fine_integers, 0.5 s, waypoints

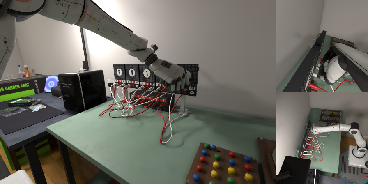R 742 -166 902, 39 -4 -92, -5 -100 2, 0, tips 23 52 155, 26 77 158, 9 64 88, -14 62 78, -32 60 71. Base. Camera 131 -386 1097, 77 58 -28, 59 -81 -6
74150,-16640,90238,30478,-723,6189,0,2311,5223,15503,2587,7712,15791,922,6424,8794,-1420,6202,7841,-3167,5956,7119,0,0,0

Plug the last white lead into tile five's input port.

74415,-16617,90209,30476,-737,6179,23,2845,7298,14406,2999,5720,14492,919,6444,8846,-1456,6173,7853,-3065,5959,7223,-4,2,1
